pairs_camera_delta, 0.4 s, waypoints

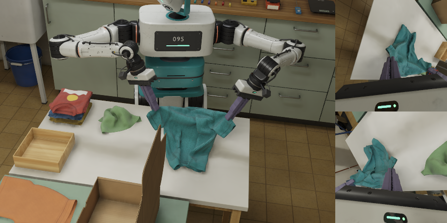R -51 -17 1767, 37 84 41, -67 -6 74, 3. L 245 21 1734, -47 72 50, -81 -13 -57, 3. Base. Camera 1184, 3 -81 -59

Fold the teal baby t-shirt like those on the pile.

R: position x=-9 y=-27 z=-43 rotation rx=+1.1 ry=+8.8 rz=+4.0 grip=+2 | L: position x=+5 y=-25 z=-45 rotation rx=+1.9 ry=-8.7 rz=-4.9 grip=+3 | base forward=+0 left=+0 turn_left=+0.0
